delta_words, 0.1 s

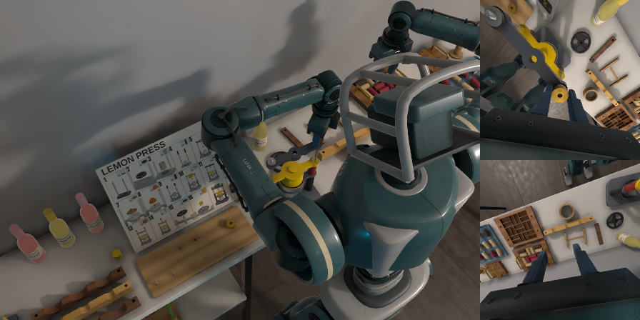R 417 990 1023, 0 100 0, -89 0 -46, 50. L 211 1042 821, 0 100 0, 42 0 91, 29. Base. Camera 1321, -1 81 58, 100 1 0

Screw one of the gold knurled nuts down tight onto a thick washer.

R right 0 L right 0 cw 7 close 11 B500500500
